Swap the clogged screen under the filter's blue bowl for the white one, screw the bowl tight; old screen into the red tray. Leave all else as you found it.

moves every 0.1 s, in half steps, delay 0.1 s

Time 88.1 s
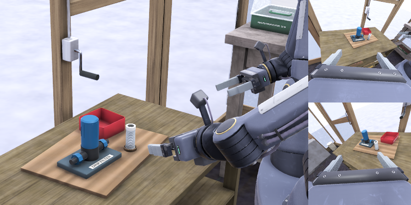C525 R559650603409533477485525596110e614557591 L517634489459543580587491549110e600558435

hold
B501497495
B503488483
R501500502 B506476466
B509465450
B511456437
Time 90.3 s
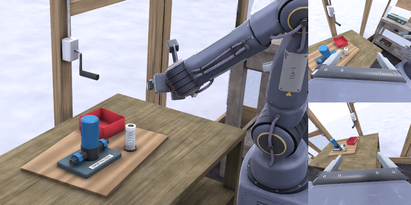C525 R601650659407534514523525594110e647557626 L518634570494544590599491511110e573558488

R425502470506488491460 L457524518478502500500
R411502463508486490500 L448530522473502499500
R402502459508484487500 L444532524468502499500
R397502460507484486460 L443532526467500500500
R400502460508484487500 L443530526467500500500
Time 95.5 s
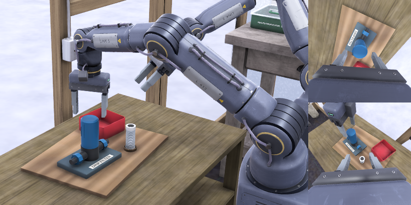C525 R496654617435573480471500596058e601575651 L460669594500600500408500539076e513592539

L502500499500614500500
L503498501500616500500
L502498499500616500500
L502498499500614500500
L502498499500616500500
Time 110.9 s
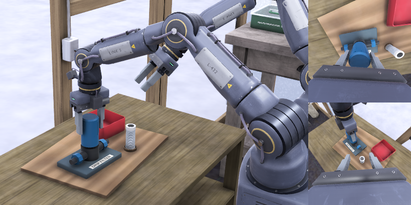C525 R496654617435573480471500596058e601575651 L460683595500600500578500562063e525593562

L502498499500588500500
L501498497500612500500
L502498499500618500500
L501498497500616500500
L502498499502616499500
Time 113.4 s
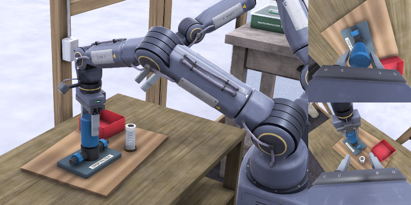C525 R496654617435573480471500596058e601575651 L460683595500600500470500596063e507600537

L502500499500616500500
L503500498502610499485
L503500498500572500500
L502498499500534500500
L503498501500510500500
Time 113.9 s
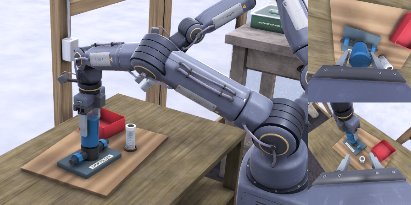C525 R496654617435573480471500596058e601575651 L460683595500600500543500590063e506602534

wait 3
L502498499500500500495
hold
hold
L502498499500454500500
L502498499500406500500
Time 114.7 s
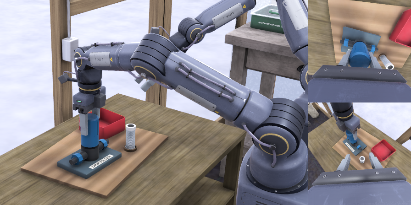C525 R496654617435573480471500596058e601575651 L460683595500600500525500597052e506602535

L502498499500382500500
L502498499500384500500
L502498499500382500500
L502498499500380500500
L502498499498382501500
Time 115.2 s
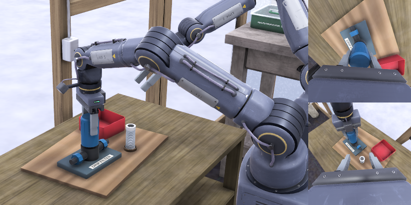C525 R496654617435573480471500596058e601575651 L460683595500600500436500577052e509598539

L502498499498382501500e507496514
L502498499498384501500
L502498499498380501500
L501498497498382501500
L501498497498382501500
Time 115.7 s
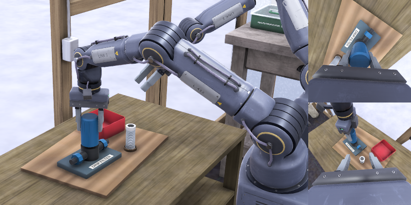C525 R496654617435573480471500596058e601575651 L460683595500600500401500484052e511596542

L501498497498382501500
L501498497498382501500
L501498497500382500500
L502498499500382500500
L503498498499382498500
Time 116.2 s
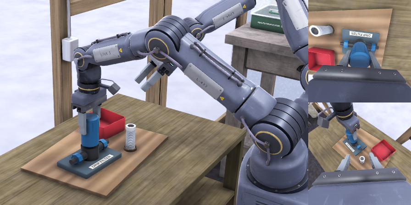C525 R496654617435573480471500596058e601575651 L460683595500600500465500407052e515594547

L503496498500382500500
L503496498500382500500
L503496498499384498500
L503494498500380500500
L503494498500380500500
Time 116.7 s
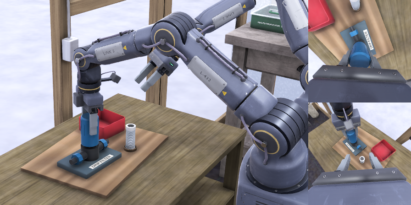C525 R496654617435573480471500596058e601575651 L460683595500600500563500423052e519592553

L503494498499384498500
L503492498500384500500
L503492498500382500500
L503490498500380500500
L503490498500382500500
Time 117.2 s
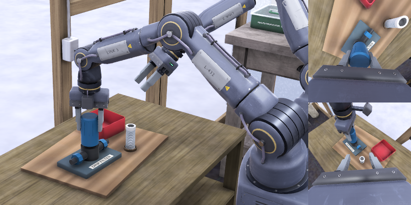C525 R496654617435573480471500596058e601575651 L460683595500600500597500526052e523592559

L502490499500392500500
L502490499500428500500
L502490499500470500500
hold
hold
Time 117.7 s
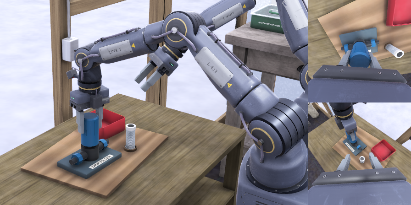C525 R496654617435573480471500596058e601575651 L460683595500600500577500563052e525592562

L502498499
hold
hold
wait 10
L502498499500500500511
hold
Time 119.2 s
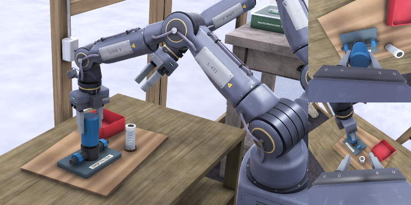C525 R496654617435573480471500596058e601575651 L460683595500600500578500563052e525592562

hold
hold
L503498498500520500500
L503494498500564500500
L502492499500600500500
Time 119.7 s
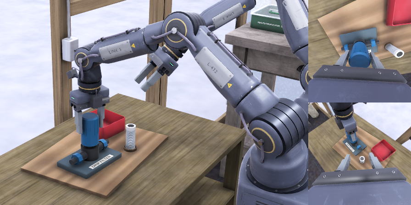C525 R496654617435573480471500596058e601575651 L460682595500600500584500555063e524592561

L501494497500614500500
L502498499500616500500
L501498497500618500500
L502500499500616500500
L500500500500618500500
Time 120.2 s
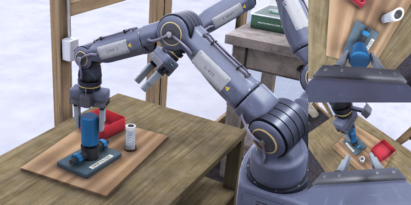C525 R496654617435573480471500596058e601575651 L460682594500600500591500458063e520591555

L502500499499618498500
L502498499499618498500
L502498499502618499500
L501498502502616499500
L500500500500618500500
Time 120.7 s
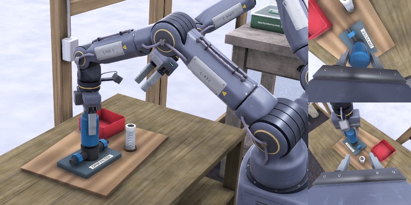C525 R496654617435573480471500596058e601575651 L460682595500600500510500401063e516593549

L502500499500618500500
L502500499500618500500
L503498498500618500500
L503500501500618500500
L503500501500618500500
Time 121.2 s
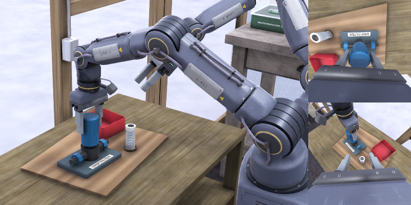C525 R496654617435573480471500596058e601575651 L460682595500600500413500450063e513595545

L503500501500614500500
L503500498500616500500
L503500498500616500500
L503500498500618500500
L502498499500598500485
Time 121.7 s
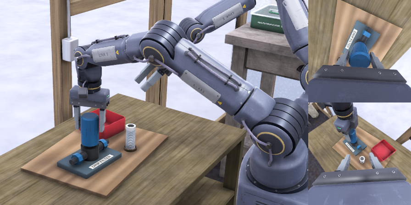C525 R496654617435573480471500596058e601575651 L460683595500600500408500539063e510597540

L502498499500558500500
L502498499500522500500
hold
hold
L503498501500500500500
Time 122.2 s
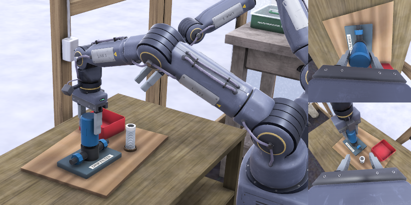C525 R496654617435573480471500596058e601575651 L460683595500600500428500570053e509598539

hold
L502498499500500500494
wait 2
L502498499500454500500
L502498499500408500500
L502498499500384500500
L502498499500382500500
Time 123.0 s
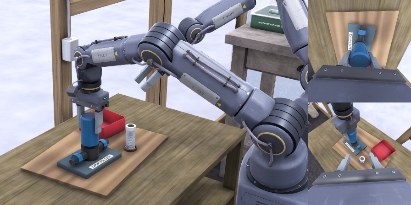C525 R496654617435573480471500596058e601575651 L460683595500600500407500536053e511596542

L502498499500380500500
L502498499500384500500
L502498499500382500500e507498514
L502498499498380501500
L502498499498382501500
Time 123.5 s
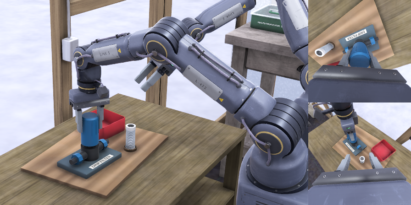C525 R496654617435573480471500596058e601575651 L460682595501600500423500437053e514594546

L502498499498384501500
L501498497498382501500
L501498497498382501500
L501496497498380501500
L501496497498382501500
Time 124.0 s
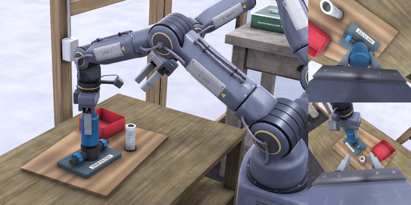C525 R496654617435573480471500596058e601575651 L460682595500600501526501403053e517592551

L501496497498382501500
L501494497498382501500
L502494496498382501500
L502492496497382499500
L503492498499380498500
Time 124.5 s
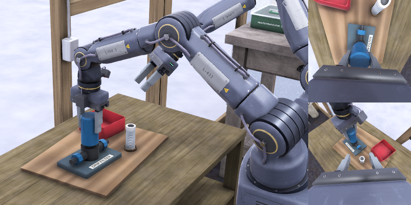C525 R496654617435573480471500596058e601575651 L460682595500600501597500475053e521591556

L503492498499384498500
L503490498499382498500
L503490498499390498500
L503490498499430498500
L503498498500470500500
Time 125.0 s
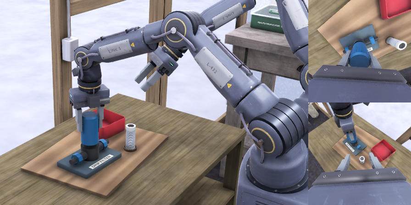C525 R496654617435573480471500596058e601575651 L460681595500600500581500559053e525592562

hold
hold
L502482499
L502460499
L502434499
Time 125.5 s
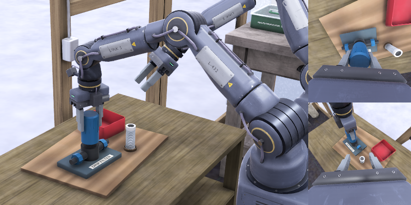C525 R496654617435573480471500596058e601575651 L460679594500600500577500563053e526590561

L502418499
L501412497
L498416494
L495436482
R501500497499500498497 L488454467
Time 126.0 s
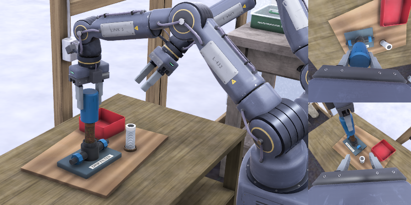C525 R496654617435573480471500596058e601575651 L460659594500600501578500563053e528584558

R485508488 L478474445
R465520475501500497500 L471488426
R446532461 L464496409
R433538453502500496500 L460498399
R427542450502500496500 L462500401
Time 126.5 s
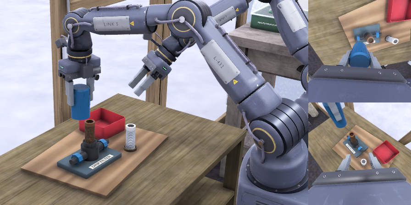C525 R488659612436574480470500595055e589580647 L452654577500600501578500563053e525582548

R424544449502500496500 L464498409
R426544448502500496500 L470498424
R431540452502500496500 L479498447
R444532462501500497500 L491498472
R460524471
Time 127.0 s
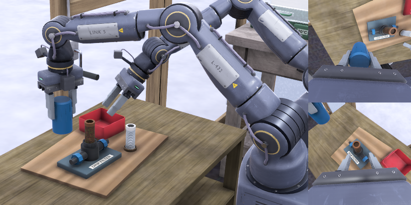C525 R469671599440578481470500595055e569593637 L444655558500600501578500563053e521583541

R481510486500500500500
R494502494
L504498499
hold
hold
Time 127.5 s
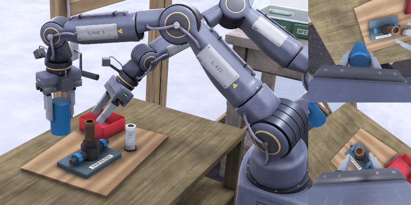C525 R465673596440578481470500595055e566596635 L444654557500600501578500563053e521582541

hold
hold
hold
R504496502 L504498502
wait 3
R492514495
R478530493
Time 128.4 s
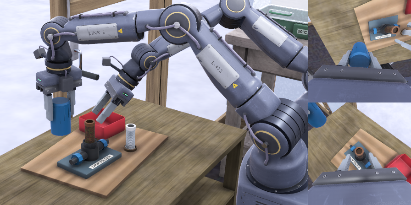C525 R464675596440578481470500595055e566596635 L445654557500600501578500563053e521582541

R469544489e466542477
R466544489e466546474
R472538490e471544481
R480528494e478538488
R491514497e488522493
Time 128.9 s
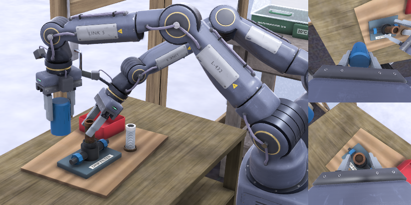C525 R456684594440578481470500595055e559607630 L444654557500600501578500563053e521582541

Re495510496
hold
R503496501500502500473
hold
R503498501500500500500
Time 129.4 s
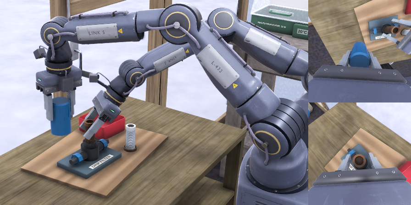C525 R456685593440578482471500596050e558607629 L444654557500600501578500563053e521582541

hold
hold
hold
hold
R503498501500500500496
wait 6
R503496501
R503492501
R501486502
R500480500
R500472500
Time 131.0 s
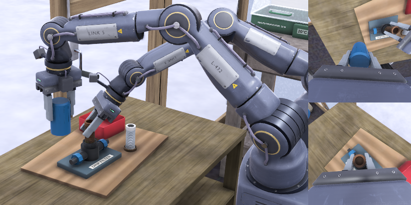C525 R456685593441578481470500596031e558607629 L444655557500600501578500563053e521582541

R500462500
R503450501
R503446501
R508446502
hold
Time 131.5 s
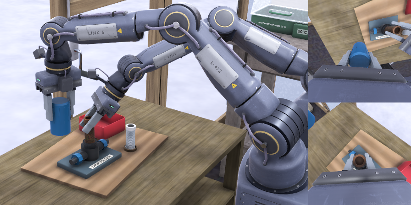C525 R455679593440578481470500596031e560603629 L444654557500600500578500563053e521582541

hold
R504520502
hold
hold
R503504501
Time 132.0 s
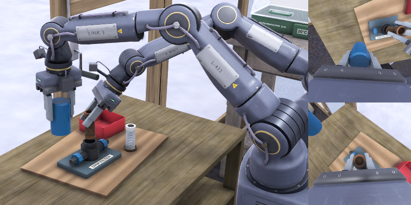C525 R456677593440578481470500596031e560603630 L444655557500600501578500563053e521582541

hold
R502500511
R505492530
R507486555
R510484574500504500500
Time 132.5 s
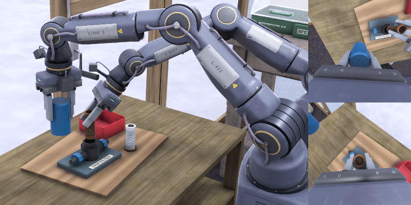C525 R456677597440578482470500596031e561604633 L444654557500600501578500563053e521582541

R511488591500508500500
R511496598500512500500
R511500601500518500500
R511506601500522500500
R511508601500522500500
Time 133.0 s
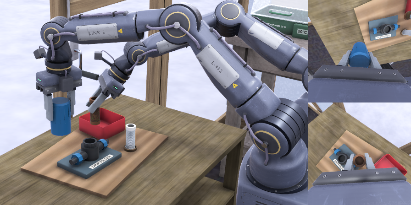C525 R457675621439578488481500598031e567604644 L444654557500600501578500563053e521582541

R510508603501522502500
R510510596501520502500
R510514582500518500500
R509524561500514500500e499514510
R506536546500510500500
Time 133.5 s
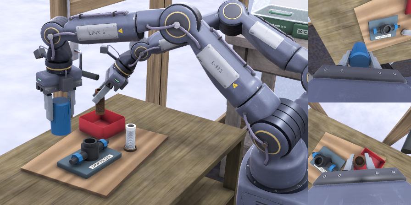C525 R459679645437578499498500600031e570606650 L444654557500600500578500563053e521582541

R504548528500506500500
R504562514
R504562502501502502500
R502550499
R503534498
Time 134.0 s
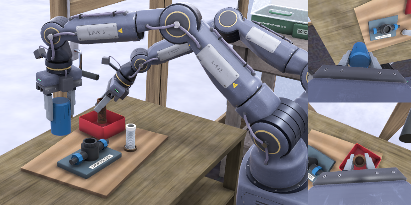C525 R460694650437578501502500600031e567613651 L444654557500600500578500563053e521582541

R504520499
R503508501
R502506499
R502504499
hold
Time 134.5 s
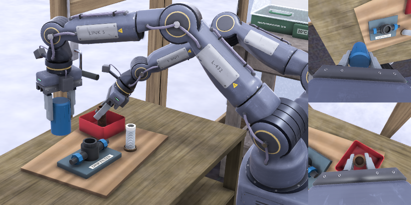C525 R460697650437578502502500600031e567615651 L445654557500600501578500563053e521582541

hold
R502498499500500500500
hold
hold
hold
R503498501500500500523
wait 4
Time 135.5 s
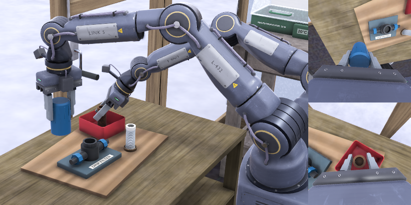C525 R460697650437578502502500600054e567615651 L444654557500600500578500563053e521582541

hold
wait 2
R513480498
R524460496499500498500
R533440495
R538436492500498500500
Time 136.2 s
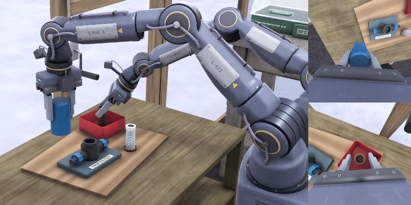C525 R463690650437578501503500600054e570608652 L444654557500600500578500563053e521582541

R541450483500496500500
R545468470501496497500
R552488452501492497500
R563500435501490497500
R571506422499488496500
